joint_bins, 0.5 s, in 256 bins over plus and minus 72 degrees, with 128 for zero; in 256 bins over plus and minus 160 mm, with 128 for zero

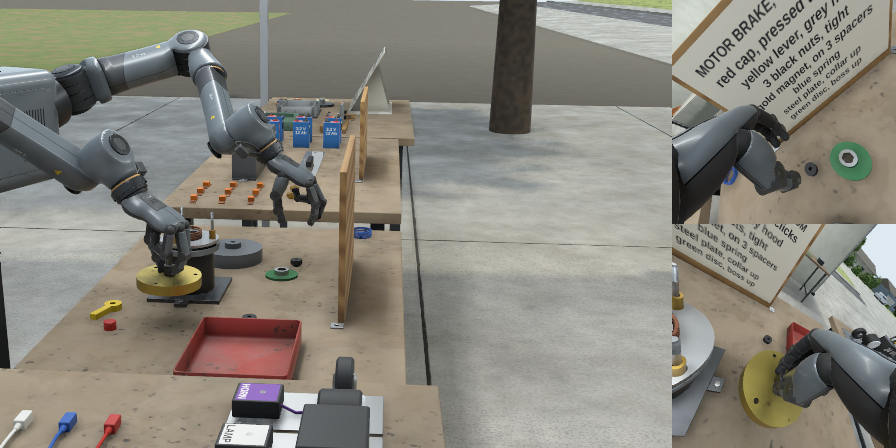R joints 111 66 -125 118 53 -40 92, 610 -146 105, 0 1 -100, 100 5 0, 8, tips 17 34 123, 25 59 124, 6 59 124, -14 42 56. L joints 98 69 -111 106 59 -53 90, 665 238 109, 0 0 -100, -95 -30 0, 48, tips 17 -15 123, 27 -79 124, 6 -79 124, -13 -40 67. Torso joints 542. Base. Camera 1489 -1343 591, -40 87 -27, 91 42 1

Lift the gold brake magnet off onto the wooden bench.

109 127 132 120 111 133 130 0 127 128 129 128 128 128 128 128 128 128 129 128 128 128 128 128 128 128 128 129 128 128 128 128 128 128 128 128 128 128 128 128 129 128 128 128
